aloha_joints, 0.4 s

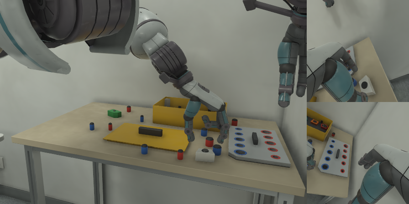R joints 39 147 -41 141 47 -5 82, 444 -464 237, 0 0 -100, 100 0 0, 119, tips 21 -14 152, 30 130 154, 6 130 155. L joints 132 6 -116 121 46 -43 74, 468 -263 74, 1 -2 -100, -43 90 -2, 41, tips 21 -16 153, 21 -100 155, 9 -55 93. Torso joints 407. Base. Camera -178 -529 351, 79 56 -25, 58 -81 2
[2.298, 0.113, -2.017, 2.109, 0.810, -0.757, 1.287, 0.34, 0.021, -0.016, 0.153, 0.021, -0.100, 0.155, 0.009, -0.055, 0.093, 0.684, 2.564, -0.723, 2.467, 0.827, -0.081, 1.428, 1.00, 0.021, -0.014, 0.152, 0.030, 0.130, 0.154, 0.006, 0.130, 0.155, 0.407, 0.000, 0.000, 0.000]

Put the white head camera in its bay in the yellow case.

[2.282, 0.103, -2.040, 2.095, 0.788, -0.747, 1.297, 0.34, 0.021, -0.016, 0.153, 0.021, -0.100, 0.155, 0.009, -0.055, 0.093, 0.684, 2.567, -0.722, 2.467, 0.828, -0.079, 1.428, 1.00, 0.021, -0.014, 0.152, 0.030, 0.130, 0.154, 0.006, 0.130, 0.155, 0.407, 0.000, 0.000, 0.000]
